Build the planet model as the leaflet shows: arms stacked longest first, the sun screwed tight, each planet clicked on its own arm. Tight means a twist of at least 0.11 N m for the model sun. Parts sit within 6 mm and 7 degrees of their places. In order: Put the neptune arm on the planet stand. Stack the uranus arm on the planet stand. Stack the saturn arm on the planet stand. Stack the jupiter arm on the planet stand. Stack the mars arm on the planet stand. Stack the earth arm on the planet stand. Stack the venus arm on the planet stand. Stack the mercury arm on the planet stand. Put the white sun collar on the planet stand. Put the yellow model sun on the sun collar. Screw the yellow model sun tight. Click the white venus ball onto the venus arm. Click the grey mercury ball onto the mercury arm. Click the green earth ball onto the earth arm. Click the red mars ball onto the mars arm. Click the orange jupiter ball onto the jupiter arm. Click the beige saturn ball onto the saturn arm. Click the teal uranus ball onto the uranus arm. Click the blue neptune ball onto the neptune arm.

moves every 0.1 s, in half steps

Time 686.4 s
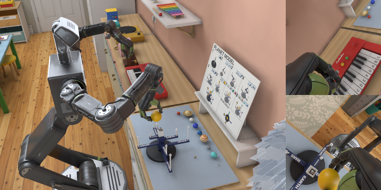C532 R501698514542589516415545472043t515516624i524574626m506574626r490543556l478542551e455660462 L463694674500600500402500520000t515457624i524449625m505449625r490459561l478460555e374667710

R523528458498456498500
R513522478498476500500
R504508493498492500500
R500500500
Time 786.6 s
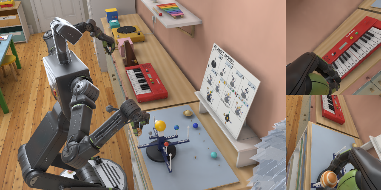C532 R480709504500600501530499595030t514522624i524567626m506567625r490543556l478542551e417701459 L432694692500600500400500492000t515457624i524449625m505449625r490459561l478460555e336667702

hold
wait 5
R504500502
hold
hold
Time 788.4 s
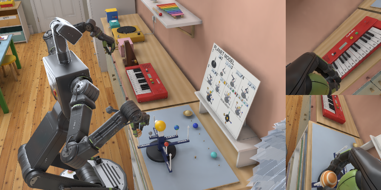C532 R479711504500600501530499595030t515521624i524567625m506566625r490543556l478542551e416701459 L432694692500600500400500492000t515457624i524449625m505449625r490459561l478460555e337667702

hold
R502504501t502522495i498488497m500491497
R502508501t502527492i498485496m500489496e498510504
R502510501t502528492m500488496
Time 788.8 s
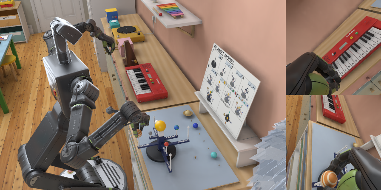C532 R480711504500600501530499595030t514522624i524567625m506566625r490543556l478542551e416702459 L432694692500600500400500492000t515457624i524449625m505449625r490459561l478460555e337667702

R500516500t503529491i498484495m500487495
R500520500
R502524501
hold
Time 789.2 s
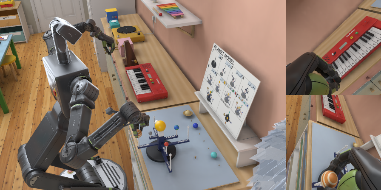C532 R479712504501600501531499595029t514521624i524566625m506566624r490543556l478542551e416702459 L432694692501600500400501492000t515457624i524449625m505449625r490459561l478460555e337667702

hold
R501512498
R501504498
R501498498
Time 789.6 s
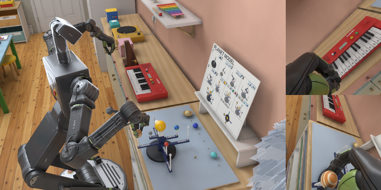C532 R480712504500600501531499595029t513522624i524566625m506566624r490543556l478542551e416702459 L432694692500600500400500492000t515457624i524449625m505449625r490459561l478460555e337667702

R501494498
R500494500
R500494500t503527492i497485496
Rt503525493i497486496m500488495
Rt503523494i498487496m500489495
Rt502516496i499490497m500492497
Rt501506499i500497499m500497499
Rt500499500i500501500m500501500
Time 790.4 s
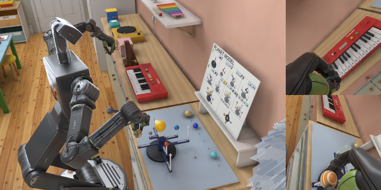C532 R480711504500600501530499595030t514522624i525567626m506567625r490543556l478542551e416701459 L432694692500600500400500492000t515457624i524449625m505449625r490459561l478460555e337667702

Rt500497500i500503500m500503500
Rt500495500i499505500m500505500
Rt501489500i499514500m500514500r500500503l500500503
Rt501492500i499511500m500511500r500499504l500499503
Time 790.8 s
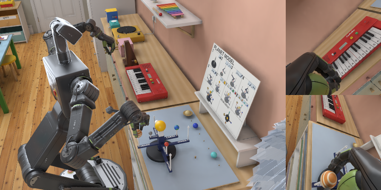C532 R479711504500600501530499595042t514517624i524574626m506574626r490543556l478542551e416701459 L432694692500600500400500492000t515457624i524449625m505449625r490459561l478460555e337667702

Rt501496500r500498507l501498506
Ri500501500r500499504l500499503
Rr500501504l500500503
R502494501r500500502l500500502
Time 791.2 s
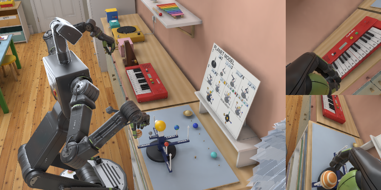C532 R479711504500600501530499595054t515512624i524581626m506581625r490541563l478540557e416701459 L432694692500600500400500492000t515457624i524449625m505449625r490459561l478460555e337667702

R503466504498496499500r500500502e523490495
R504442505497492501500e534472487
R504456505r500499501l501500501e526470489
R503484504r500499501
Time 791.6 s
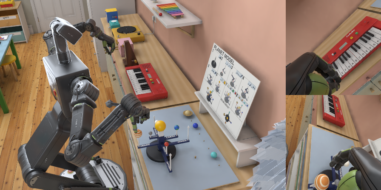C532 R480703504500600500527500596053t515513624i524581626m506581625r490541565l478540558e421697457 L432694692500600500400500492000t515457624i524449625m505449625r490459561l478460555e336667702

hold
Rr500500501l500499501
R507498508500496500500t500505500i500496500m500496500
R537492541495476502500t500508499m500496499r500500499
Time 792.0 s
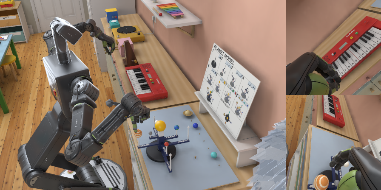C532 R480702505500600500526500597052t515513624i524580626m506580625r490540566l479539560e422696457 L432694692500600500400500492000t515457624i524449625m505449625r490459561l478460555e337667702

R569484574487452502500t500504500m500496500r500500501
R587488595484438500500t501509499i500495499m500495499r500500499l500500499
R589494601485436499500t500499501i500499500m500499501r500500501l501500500
R584498601486436497500
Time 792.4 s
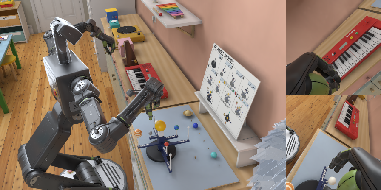C532 R497700523501599490485511598038t515521624i524575625m506575625r490540566l479539559e452678460 L432694692500600500400500492000t515457624i524449625m505449625r490459561l478460555e337667702

R582498597485436494500i500502500m500502500
R583498598486436492500t500498500e626424594
R583498598487434491500e613430610
R582498597488434489500e597442619
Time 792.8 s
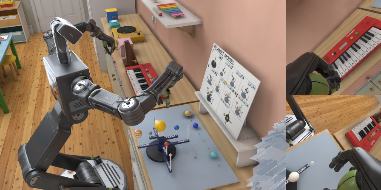C532 R513700541511598483447520582044t515517625i524576625m506577625r490540566l479539560e479661480 L432694692500600500400500492000t515457624i524449625m505449625r490459561l478460555e336667701

R580500596489436487500
R581502594490436485500
R580508591491434484500
R576528587493434483500e541496625
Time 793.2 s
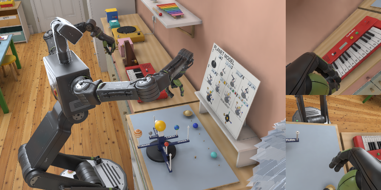C532 R533701564530594485415534541045t515517624i524577625m506577625r490540566l479539560e495655509 L432694692500600500400500492000t515457624i524449625m505449625r490459561l478460555e336667702

R569552579496436482500e529510609
R555580557499436481500e519526574
R537600536501438482500
R521604516501448485500
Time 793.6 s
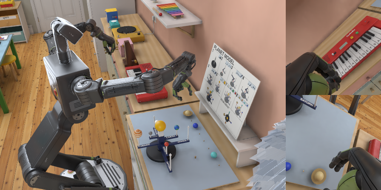C532 R546718579545589502411545499045t515517624i524577625m506577625r490540566l479539560e499660526 L432694692500600500400500492000t515457624i524449625m505449625r490459561l478460555e336667701

R507596504501460489500
R502580496501476494500
R499562497e502526501
R499534497e501512503
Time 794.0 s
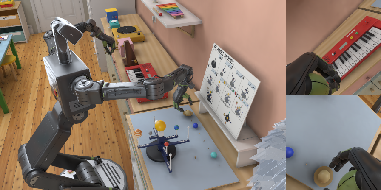C532 R547736580548587511415550482045t515517624i524577625m506577625r490540566l479539560e500668526 L432694692500600500400500492000t515457624i524449625m505449625r490459561l478460555e336667701

Re501502503
hold
hold
hold
R498498499
